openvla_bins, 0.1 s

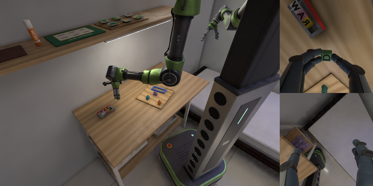R 665 -519 1334, 6 73 68, 99 -15 7, 126, tips 0 -75 146, 12 74 147, -12 74 147. L -164 17 1026, 2 79 61, -12 -61 78, 20, tips 0 19 145, 12 -18 146, -12 -18 147. Base. Camera 757, -6 -76 -65

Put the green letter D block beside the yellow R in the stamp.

128 128 128 128 128 128 255 128 128 128 128 128 128 128 128 128 121 136 121 125 107 114 11 128 128 128 128 128 128 128 128 128 128 128 128
